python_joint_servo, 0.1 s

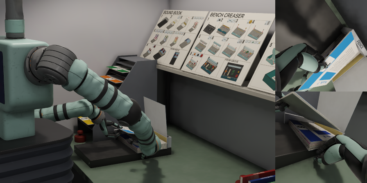R joints 54 19 -90 42 30 16 70, 549 -12 846, 3 58 -81, 89 35 29, 5, tips 13 30 105, 18 48 105, 3 48 105. L joints 15 15 -32 100 20 -74 -129, 506 111 945, 97 -19 -15, 14 -3 99, 0, tips 13 -34 104, 17 -44 104, 3 -44 104. Torso joints 390. Base. Camera -561 -1433 1507, 59 78 -20, 80 -60 0
right.servo_j([0.944, 0.327, -1.573, 0.733, 0.522, 0.284, 1.217])
right.gripper.move(0.005)
right.move_thumb(0.013, 0.030, 0.105)
right.move_index(0.018, 0.048, 0.105)
right.move_middle(0.003, 0.048, 0.105)
left.servo_j([0.256, 0.267, -0.551, 1.748, 0.357, -1.294, -2.260])
left.gripper.move(0.000)
left.move_thumb(0.013, -0.034, 0.104)
left.move_index(0.017, -0.044, 0.104)
left.move_middle(0.003, -0.044, 0.104)
torso.move(0.390)
base.move(0.000, 0.000, 0.000)

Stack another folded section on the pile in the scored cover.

right.servo_j([0.949, 0.318, -1.579, 0.727, 0.523, 0.283, 1.224])
right.gripper.move(0.011)
right.move_index(0.019, 0.061, 0.108)
right.move_middle(0.003, 0.049, 0.105)
left.servo_j([0.255, 0.270, -0.550, 1.748, 0.357, -1.289, -2.261])
left.move_thumb(0.017, -0.062, 0.087)
left.move_index(0.017, -0.029, 0.096)
left.move_middle(0.004, -0.037, 0.101)
